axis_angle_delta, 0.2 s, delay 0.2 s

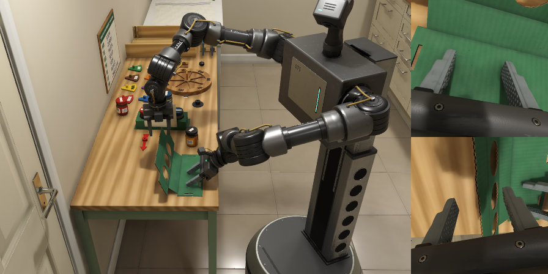R 613 -237 179, 1 -2 -100, -97 24 -1, 58. L 537 -114 18, 71 -28 -65, -37 -93 0, 60. Base. Camera 931 1098 1141, -29 -76 -59, -93 36 -1

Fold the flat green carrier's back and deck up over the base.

right position: 0.5 -2.1 0.8; rotation: -0.11 -0.03 0.99 18.2
left position: -0.1 0.2 -0.1; rotation: 0.25 0.92 -0.31 1.6
base: 0.0 0.0 0.0
